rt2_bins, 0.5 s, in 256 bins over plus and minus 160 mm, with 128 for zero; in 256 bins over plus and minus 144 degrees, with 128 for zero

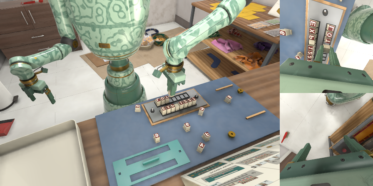R 366 -303 2, 0 0 -100, 0 100 0, 110. L 283 343 87, 0 0 -100, -84 -54 0, 19. Base. Camera 829 348 585, -70 -19 -69, -22 97 -5

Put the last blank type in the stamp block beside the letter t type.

0 128 128 128 128 128 128 0 128 127 113 128 128 128 230 128 128 128
